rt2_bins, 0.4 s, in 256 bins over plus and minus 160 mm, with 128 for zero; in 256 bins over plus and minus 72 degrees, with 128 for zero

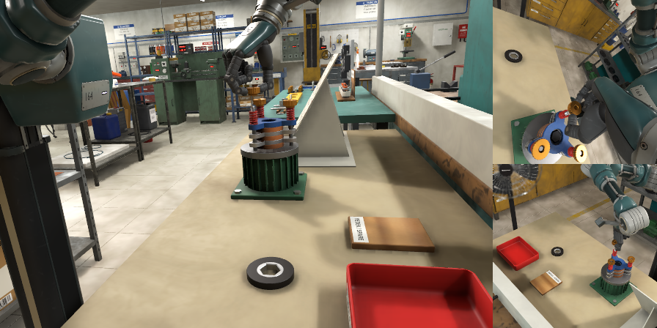R 457 -90 198, -1 -1 -100, -78 -62 1, 12, tips 18 27 107, 18 64 108, 6 44 68, -10 42 60, -21 40 55. Base. Camera 484 -772 264, -6 96 -28, 100 5 -7

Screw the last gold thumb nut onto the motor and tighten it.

0 126 133 115 128 128 128 233 128 128 128 128 128 129 128 128 128 128 128 128 128 128 128 128 128 128
